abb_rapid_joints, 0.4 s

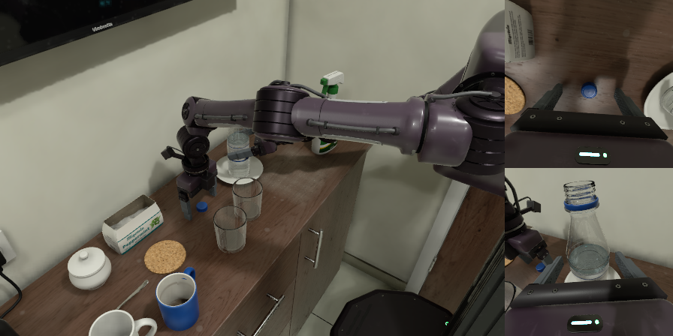R joints 28 11 -53 82 7 -31 -150, 645 87 108, 82 44 -38, 47 -88 0, 99. L joints 86 19 -125 42 -61 23 -56, 631 266 20, 0 0 -100, 7 -100 0, 99. Torso joints 747. Camera 75 795 757, 45 -63 -63, -81 -58 0
T_ROB_R: MoveAbsJ [27.8,10.6,-52.8,82.4,6.6,-30.6,-150.1], vmax, fine, tool0;
T_ROB_R: g_MoveTo 99.0;
T_ROB_L: MoveAbsJ [86.5,18.7,-124.7,42.3,-61.4,23.3,-55.5], vmax, fine, tool0;
T_ROB_L: g_MoveTo 99.1;
Set_torso [746.8];

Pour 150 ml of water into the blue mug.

T_ROB_R: MoveAbsJ [22.2,17.2,-52.0,96.5,8.2,-36.9,-150.8], vmax, fine, tool0;
T_ROB_L: MoveAbsJ [93.8,30.5,-119.3,63.8,-60.2,12.8,-51.6], vmax, fine, tool0;
Set_torso [748.0];
